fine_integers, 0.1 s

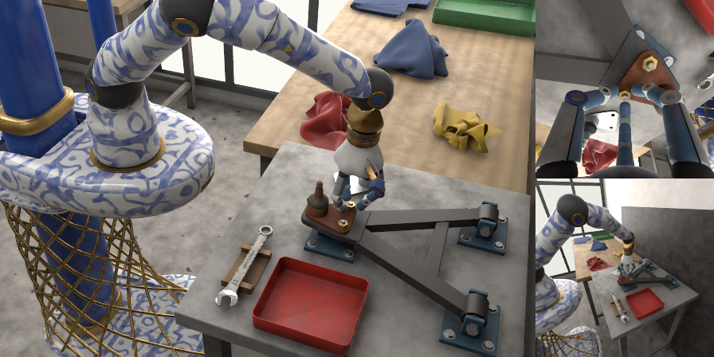R 547 26 77, -4 -1 -100, -100 -6 4, 23, tips 0 -19 146, 18 10 146, -16 10 146. Base. Camera 692 -812 801, -28 73 -62, 93 36 0
54658,2620,7651,22623,-21283,-377,2328,0,-1937,14627,1785,960,14650,-1643,1008,14611,0,0,0

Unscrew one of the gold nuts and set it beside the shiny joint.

54646,2691,7610,16881,-26013,-283,2427,0,-2009,14607,1806,997,14659,-1707,1030,14612,-7,-1,0
